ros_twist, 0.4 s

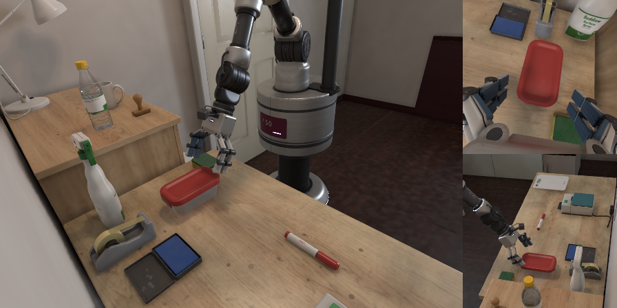R 606 129 98, 53 -1 -85, -1 -100 0, 120. Camera 975 712 531, -54 -67 -51, -74 67 -9

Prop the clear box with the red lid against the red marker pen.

twist: {linear: {x: 0.021, y: 0.001, z: -0.043}, angular: {x: 0.01, y: -0.01, z: 0.01}}
gripper: {position: 0.120}
